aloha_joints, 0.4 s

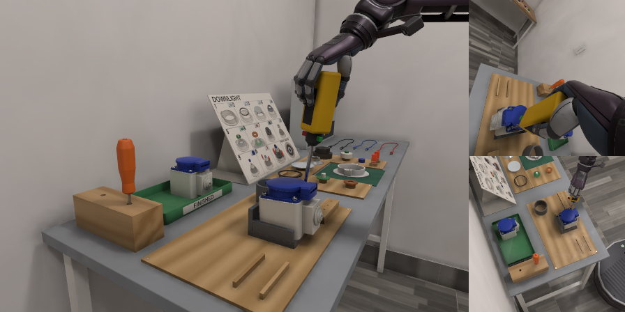R joints 72 126 -65 121 126 -57 -46, 273 -419 261, 13 -7 -99, 82 56 7, 37, tips 13 14 105, 17 63 105, 3 65 105, -11 65 102, -23 60 92. Torso joints 645. Base. Camera 268 138 283, 28 -93 -23, -96 -29 0
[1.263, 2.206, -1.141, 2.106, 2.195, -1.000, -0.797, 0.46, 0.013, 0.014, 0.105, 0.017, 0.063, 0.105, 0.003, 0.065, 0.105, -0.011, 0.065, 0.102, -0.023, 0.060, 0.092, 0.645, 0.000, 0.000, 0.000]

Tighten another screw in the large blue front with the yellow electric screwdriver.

[1.153, 2.209, -1.008, 2.099, 2.182, -0.996, -0.604, 0.28, 0.012, 0.036, 0.100, 0.016, 0.053, 0.103, 0.003, 0.057, 0.104, -0.010, 0.062, 0.102, -0.023, 0.060, 0.092, 0.645, 0.000, 0.000, 0.000]
